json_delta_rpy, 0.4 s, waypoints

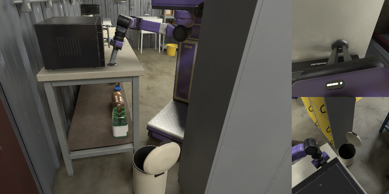R 760 -297 926, 27 -22 -94, 63 78 0, 20. Camera 1643 544 1306, -74 -47 -48, -55 84 2

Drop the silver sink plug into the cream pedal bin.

{"arm": {"position": {"x": 0.0, "y": -0.3, "z": 25.0}, "rotation": {"roll": 0.4, "pitch": -0.1, "yaw": 0.5}, "grip": 0.00}}
